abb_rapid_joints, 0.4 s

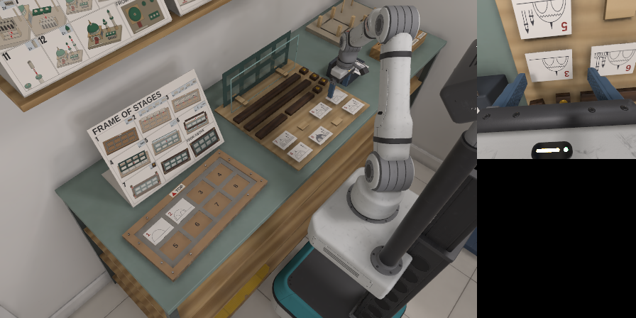R joints 44 36 101 0 43 -44, 455 -379 69, 0 0 -100, 1 100 0, 93. Torso joints 490. Base. Camera -80 797 1129, 42 -46 -78, -72 -69 2
MoveAbsJ [43.9,36.4,100.9,0.3,42.7,-43.8], vmax, fine, tool0;
g_MoveTo 93.1;
Set_torso [489.8];
Set_base [0.0,0.0,0.0];

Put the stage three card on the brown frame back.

MoveAbsJ [45.0,37.9,99.0,0.0,42.8,-44.5], vmax, fine, tool0;
Set_base [-0.1,0.0,0.0];
